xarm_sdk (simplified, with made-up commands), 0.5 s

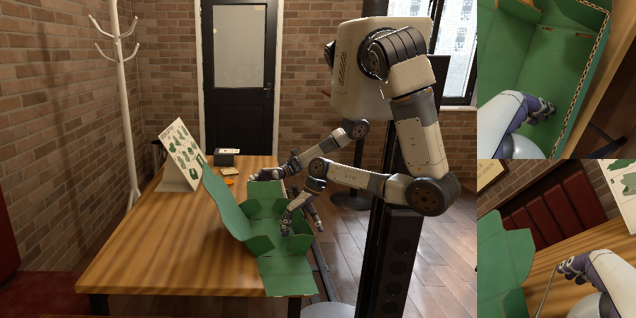R 338 -195 885, 22 93 -30, 96 -16 21, 96, tips 15 -12 123, 21 106 124, 4 106 125, -13 106 121, -28 104 102. L 222 71 841, -19 33 -92, -91 30 29, 96, tips 15 12 123, 21 -106 124, 4 -106 125, -12 -106 122, -29 -104 102. Base. Camera 417 995 1413, 2 -94 -33, -100 -2 0
right.set_servo_cartesian([337.5, -195.1, 885.3, 145.7, -68.5, 112.7])
right.set_gripper_position(850)
right.move_thumb(15.1, -12.1, 123.0)
right.move_index(21.2, 105.9, 124.1)
right.move_middle(4.2, 106.0, 125.0)
right.move_ring(-12.9, 106.5, 121.3)
right.move_little(-27.9, 104.3, 102.2)
left.set_servo_cartesian([222.1, 71.2, 840.6, 162.3, 14.4, -112.6])
left.set_gripper_position(850)
left.move_thumb(15.1, 11.8, 122.7)
left.move_index(21.2, -105.7, 124.2)
left.move_middle(3.9, -106.1, 125.3)
left.move_ring(-12.1, -106.4, 121.8)
left.move_little(-28.5, -104.4, 102.2)
base.move(0.0, 0.0, 0.0)

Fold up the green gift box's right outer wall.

right.set_servo_cartesian([338.3, -199.8, 880.5, 145.8, -68.5, 112.7])
right.move_thumb(15.2, -12.0, 123.0)
right.move_index(20.4, 105.3, 123.9)
right.move_middle(4.3, 106.1, 125.0)
right.move_ring(-12.8, 106.4, 121.4)
right.move_little(-28.0, 104.2, 102.6)
left.set_servo_cartesian([235.6, 71.9, 839.5, 162.1, 14.0, -109.0])
left.move_thumb(15.2, 11.9, 122.6)
left.move_index(21.2, -105.1, 124.0)
left.move_middle(3.6, -106.1, 125.2)
left.move_ring(-12.0, -106.6, 121.7)
left.move_little(-28.4, -104.6, 102.4)
base.move(0.0, 0.1, 0.0)
